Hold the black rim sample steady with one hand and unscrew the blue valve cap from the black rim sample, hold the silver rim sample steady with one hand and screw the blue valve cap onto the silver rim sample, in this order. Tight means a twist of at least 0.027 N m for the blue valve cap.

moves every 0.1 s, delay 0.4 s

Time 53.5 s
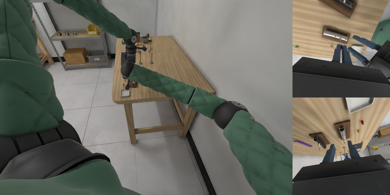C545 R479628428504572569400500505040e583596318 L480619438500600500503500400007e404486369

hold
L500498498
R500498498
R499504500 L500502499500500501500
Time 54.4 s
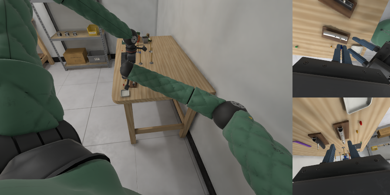C545 R479630429503572569400500504040e581598318 L480620438499600500503500400007e406487370

R500511503 L500506499
R499508500
R499503499
L500498499
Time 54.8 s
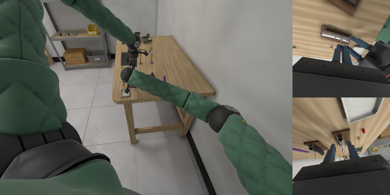C545 R478641432503572569400500504037e578601317 L479628438492600499503500400007e413487373

hold
R501498499500500500463
L500498498
hold
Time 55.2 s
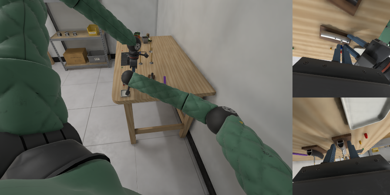C545 R478644433503572569400500504037e577603317 L479629438492600499503500400007e414488374

hold
hold
R500499498
R500500498
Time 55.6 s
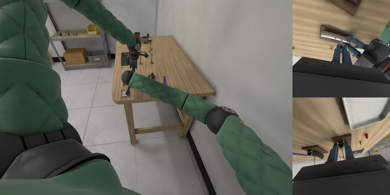C545 R478644433503572569400500504020e577603317 L479629438492600499503500400007e414488374

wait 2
L501500499
L501502499
L500504499
L500505499
L500505499
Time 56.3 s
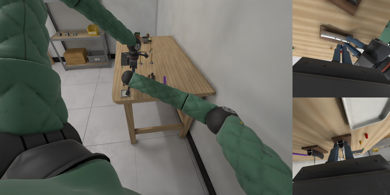C545 R478644433503572569400500504019e577603317 L479629438492600499503500400007e414488374

L500505498
L500503498
L500503498
hold
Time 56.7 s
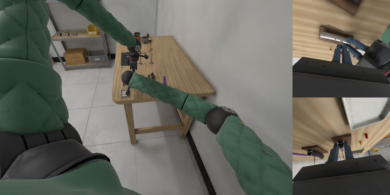C545 R478644433503572569400500504019e577603317 L479632438492600499503500400007e415490375

R500500499
hold
hold
hold
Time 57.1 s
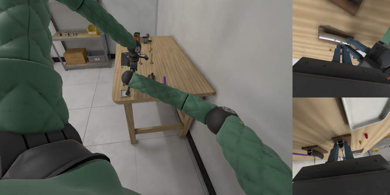C545 R478644433503572569400500504019e577603317 L479633438492600500503500400007e415490376

L500499499500500500510
hold
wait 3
L501497498501500497500
L501497498501500495500
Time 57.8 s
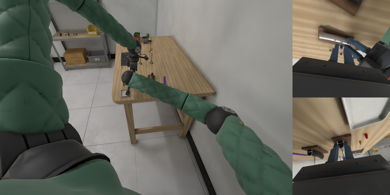C545 R478644433503572569400500504019e577603317 L479634439492600499503500400017e415491376

L500497499500500494500
L501498499500500495500
L501499499500500497500
L501498498
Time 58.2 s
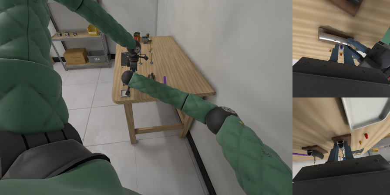C545 R478644433503572569400500504019e577603317 L479633438495600500503500400017e412491375

hold
L500498498500500500493
hold
hold
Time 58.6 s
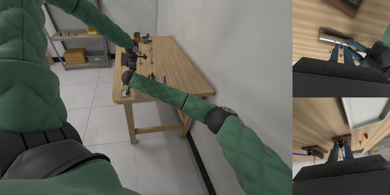C545 R478644433503572569400500504019e577603317 L480633438500600500503500400017e409493375

L501498499501500500497
hold
L501498499500500500497
hold
L500498499
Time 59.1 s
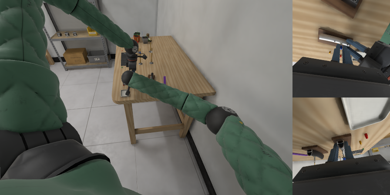C545 R478644433503572569400500504019e577603317 L480633438500600500503500400007e408493375

L500499499
hold
hold
L500499499500523500500
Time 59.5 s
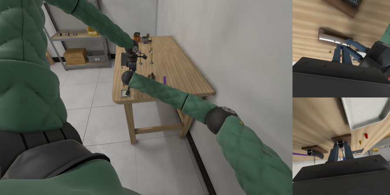C545 R478644433503572569400500505019e577603317 L480633438500600500503500400007e408493375

L500499499500546500500
L500499499500558500500e482527505
L500499499501559500500
L501499499501560500500
L501499499500559500500
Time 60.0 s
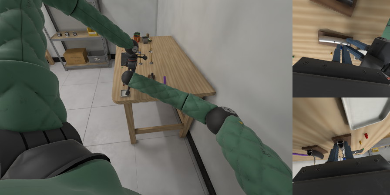C545 R478644433503572569400500505019e577603317 L480633439500600499483499401007e407495375

L501499499500558500500
R500500498500500500500 L501499499500559499500
L501499499500560499500
L501499499500560500500
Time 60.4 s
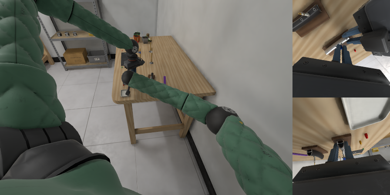C545 R478644433503572569400500505019e577603317 L480633438499600500415500447007e399503375

L501499499500559500500
L501499499500558500500
L501499499500559499500
L501499499501559499500
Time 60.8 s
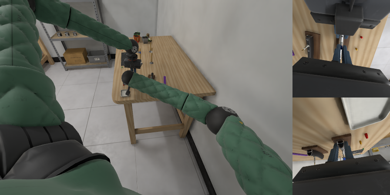C545 R478644433503572569400500505019e578603317 L480633438499600500407500537007e392511375

L501499499501560499500
L501499499500559500500
L501499499500559500500
L501499499500559500500
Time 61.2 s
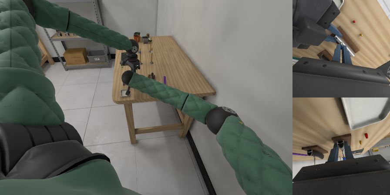C545 R478644433503572569400500505019e578603317 L480633438500600499455500589007e389515375

L501499498501559500500
L501499498501560500500
L501499498500559499500
L501499498500560500500
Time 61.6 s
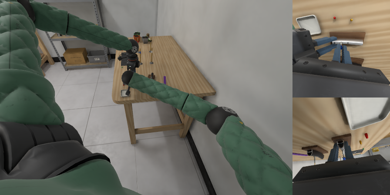C545 R478644433503572569400500505019e578603317 L480633439500600499545501589007e387519375

L501499498500559500500e501512504
L501499498500560500500
L500499498500560499500
L500499498500556499500
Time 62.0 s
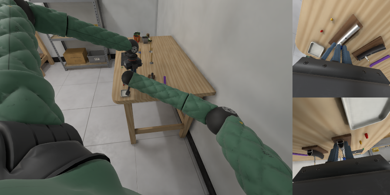C545 R478644433503572569400500505019e578603317 L480633439500600500593500537007e386521375

L500499499500536500500
R500500499 L500499499500514500500
L501499499500502500500
hold
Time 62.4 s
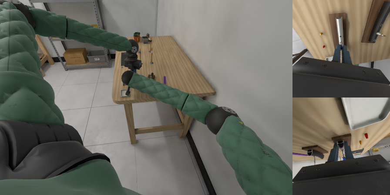C545 R478644433503572569400500505019e578603317 L480634438500600500590500455007e384524374

L500499498500500500507
hold
hold
hold
